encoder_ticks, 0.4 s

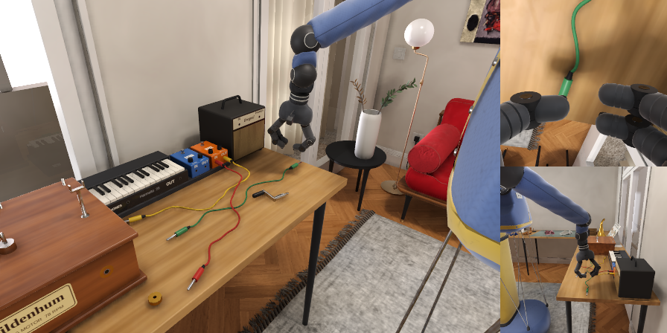R joints 87 60 -116 111 -61 -21 128, 667 -428 873, 16 -7 -98, 97 18 15, 24, tips 0 -24 158, 15 22 160, -15 23 160. Torso joints 836. Base. Camera 172 487 1355, 52 -71 -48, -81 -59 0
3042,2734,734,3313,1352,1809,3503,24,0,-24,158,15,22,160,-15,23,160,836,0,0,2048

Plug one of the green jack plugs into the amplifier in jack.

3013,2708,743,3226,1310,1929,3562,25,0,-25,159,15,23,160,-15,23,160,836,0,0,2048
